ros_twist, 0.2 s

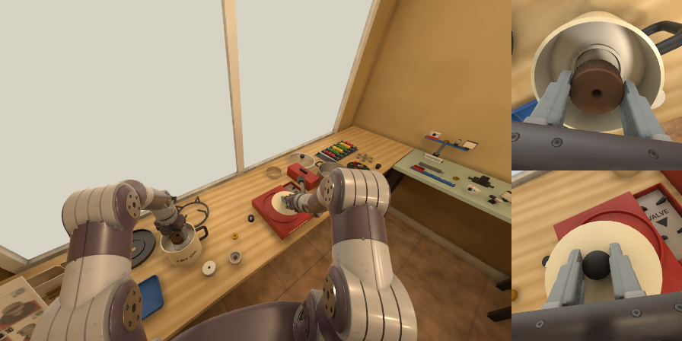R 511 -279 214, 76 9 -65, 11 -99 0, 31. L 471 216 145, 0 0 -100, -28 -96 0, 56. Base. Camera 27 -19 812, 75 -17 -63, -22 -98 0

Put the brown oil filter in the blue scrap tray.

right_twist: {linear: {x: 0.000, y: 0.000, z: 0.000}, angular: {x: 0.00, y: 0.00, z: 0.00}}
right_gripper: {position: 0.000}
left_twist: {linear: {x: -0.084, y: 0.071, z: 0.161}, angular: {x: -0.02, y: -0.01, z: 0.21}}
left_gripper: {position: 0.054}
cmd_vel: {linear: {x: 0.000, y: 0.000}, angular: {z: 0.00}}
